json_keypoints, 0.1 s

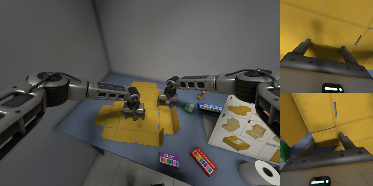R 515 -207 15, 1 7 -100, 19 98 7, 81. L 438 6 15, 0 0 -100, 16 99 0, 100. Base. Head -4 45. Camera 120 -6 544, 71 -5 -70, -7 -100 0
{"right": {"points": [513.8, -214.7, 135.1, 505.7, -256.0, 12.0, 525.2, -157.5, 18.8]}, "left": {"points": [437.3, 6.2, 134.8, 447.6, 65.4, 14.9, 427.9, -53.0, 14.8]}, "base": [0.0, 0.0, 0.000], "head": [-0.071, 0.779]}

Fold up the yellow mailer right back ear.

{"right": {"points": [515.0, -212.2, 141.4, 507.2, -250.4, 17.5, 526.4, -152.9, 26.4]}, "left": {"points": [436.5, 6.4, 125.8, 445.9, 65.6, 5.8, 426.5, -52.9, 5.9]}}
